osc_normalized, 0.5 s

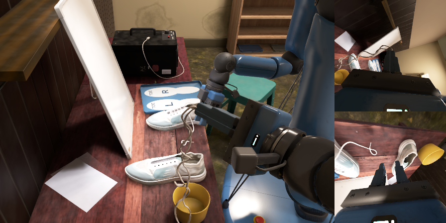R 368 45 150, 23 38 -89, -59 79 18, 29. L 309 516 540, 83 -55 -9, -23 -48 85, 0. Base. Camera 272 903 825, 20 -78 -60, -97 -26 1

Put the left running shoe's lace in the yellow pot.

[0.000, 0.000, 0.000, 0.000, 0.000, 0.000, 0.39, 0.000, 0.000, 0.000, 0.000, 0.000, 0.000, 1.00, 0.046, -0.832, -0.025]
